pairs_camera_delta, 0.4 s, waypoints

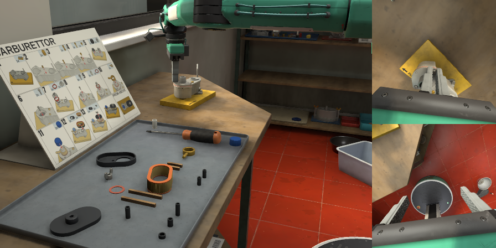R 335 -330 1328, -1 94 34, 60 -27 75, 110. L -38 -158 1340, -1 94 35, -13 -35 93, 8. Base. Camera 404, 1 -94 -34

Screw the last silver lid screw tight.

R: position x=+0 y=+0 z=+0 rotation rx=+0.1 ry=+0.0 rz=+0.0 | L: position x=+0 y=+0 z=+0 rotation rx=-0.2 ry=+24.3 rz=+8.9 grip=-8 | base forward=+0 left=+0 turn_left=+0.0
